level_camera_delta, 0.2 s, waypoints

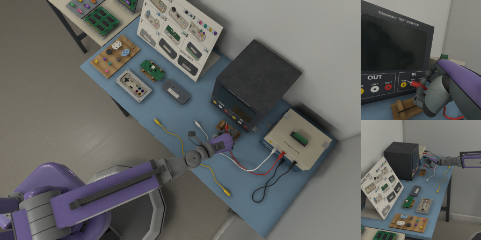R 182 983 266, 34 70 62, 89 -45 3, 0, tips 18 36 104, 19 57 104, 7 33 71, -8 29 65, -17 31 57. Base. Camera 1056, -2 95 30, 100 2 0

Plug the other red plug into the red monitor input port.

R508503494500517501501t500505497i501494496m500500501r500500499l500500500 B500500500
